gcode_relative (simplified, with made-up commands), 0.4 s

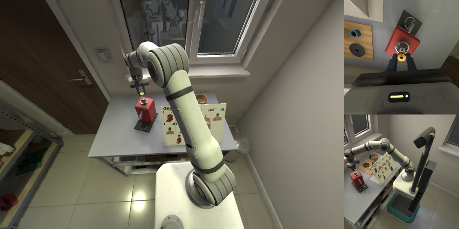R 602 318 1080, 0 0 -100, -26 96 0, 24. Base. Camera -1 146 1600, 62 -3 -78, -5 -100 0

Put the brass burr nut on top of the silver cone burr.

G91 G1 X0.1 Y1.2 Z-15.8 A0.0 B0.0 C0.0 S15.9
